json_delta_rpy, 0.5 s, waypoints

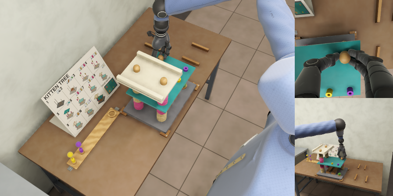R 820 -436 212, 0 0 -100, 0 -100 0, 22, tips 0 -22 176, 15 21 177, -15 23 178. Base. Camera 112 474 1501, 37 -42 -83, -76 -65 -1

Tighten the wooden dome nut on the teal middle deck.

{"arm": {"position": {"x": 2.0, "y": -3.6, "z": 0.9}, "rotation": {"roll": -0.1, "pitch": 0.2, "yaw": -56.9}, "grip": 0.04, "thumb": {"thumb_x": 0.0, "thumb_y": 26.8, "thumb_z": -12.9}, "index": {"index_x": 0.0, "index_y": -20.1, "index_z": -8.0}, "middle": {"middle_x": 0.0, "middle_y": -23.2, "middle_z": -9.0}}}
